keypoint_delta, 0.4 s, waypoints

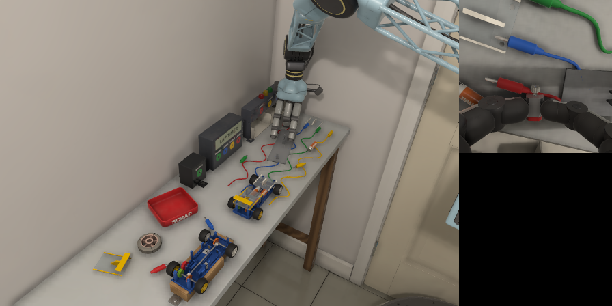R 222 716 1193, -1 100 -5, -31 -5 -95, 11, tips 0 -19 158, 30 116 163, 0 15 159, -30 117 164. Camera 730, 1 58 81, 100 -1 0

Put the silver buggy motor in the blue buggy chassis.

R500494500496500489503501511t500505498i500488508m500493497r500487509
